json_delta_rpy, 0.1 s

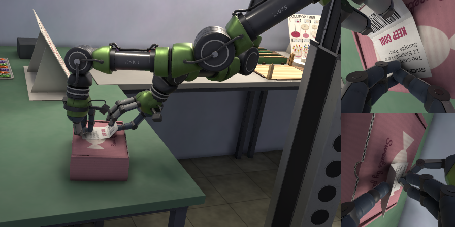R 575 49 116, 81 11 -57, 48 42 77, 24, tips 0 -21 146, 12 20 147, -12 20 146. L 659 40 89, -19 -49 -85, 32 79 -53, 0, tips 0 2 144, 12 -5 146, -12 -4 147. Base. Camera 662 1207 650, -19 -90 -38, -98 16 13

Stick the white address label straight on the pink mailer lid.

{"right": {"grip": 0.18}, "left": {"position": {"x": 0.4, "y": -0.1, "z": 3.9}}}
